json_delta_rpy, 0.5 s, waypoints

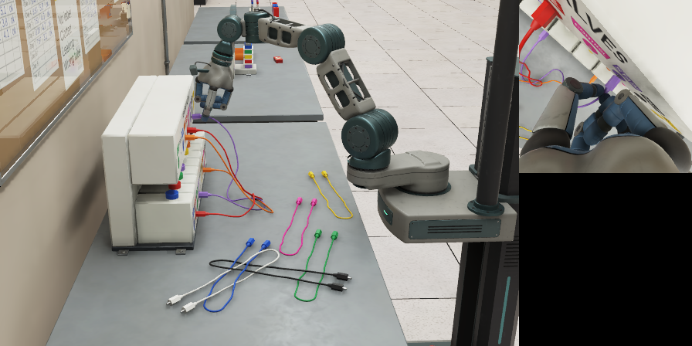R 650 -210 218, 30 0 -95, -2 -100 0, 0, tips 0 -16 155, -23 0 94, 0 -2 147, 15 0 122. Base. Camera 565 1698 789, -3 -93 -37, -100 4 -1

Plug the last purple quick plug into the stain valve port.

{"arm": {"position": {"x": 16.4, "y": 1.0, "z": 0.9}, "rotation": {"roll": -0.1, "pitch": -0.4, "yaw": 0.0}, "thumb": {"thumb_x": 0.0, "thumb_y": 9.1, "thumb_z": -4.8}, "index": {"index_x": -0.8, "index_y": 0.0, "index_z": 3.9}, "middle": {"middle_x": 0.0, "middle_y": -6.2, "middle_z": -0.9}, "ring": {"ring_x": 6.5, "ring_y": 0.0, "ring_z": -10.7}}, "base": {"forward": -0.3, "left": 0.0, "turn_left": -0.1}}
